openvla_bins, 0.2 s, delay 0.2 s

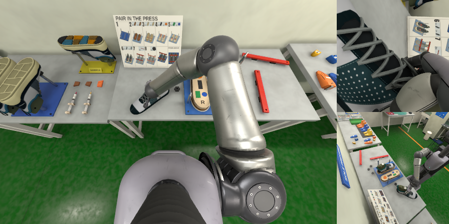R -86 -129 690, 31 14 94, -64 -71 31, 81, tips 13 -9 103, 17 87 105, 4 87 105, -11 88 102. Base. Head 0 66. Camera 1442, 0 -41 -91

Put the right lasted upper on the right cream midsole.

128 127 128 128 128 128 255 128 128 128 128 128 128 128 128 128 128 128 128 128 128 128 128 128
